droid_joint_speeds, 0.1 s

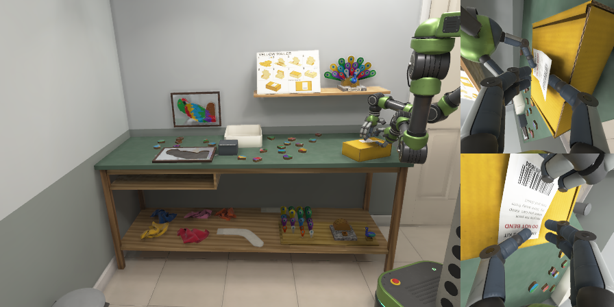R joints -13 37 64 -3 -98 -98, 642 -6 104, -19 58 -80, -30 74 60, 21, tips 0 -18 144, 12 20 147, -12 20 147. L joints -38 1 107 -14 -87 32, 557 -21 119, 91 -5 -42, -42 3 -91, 26, tips 0 25 145, 12 -18 147, -12 -18 147. Torso joints 636. Base. Camera -898 1359 703, 90 -29 -33, -32 -95 -4

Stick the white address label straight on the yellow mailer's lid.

[0.00, -0.01, 0.02, 0.00, -0.01, 0.00, 0.69, 0.000, -0.013, 0.008, 0.000, 0.000, 0.000, 0.000, 0.000, 0.000, -0.05, -0.05, 0.07, -0.02, -0.03, 0.04, 0.82, 0.000, 0.000, 0.000, 0.000, 0.000, 0.000, 0.000, 0.000, 0.000, 0.000, 0.000, 0.000, 0.00]
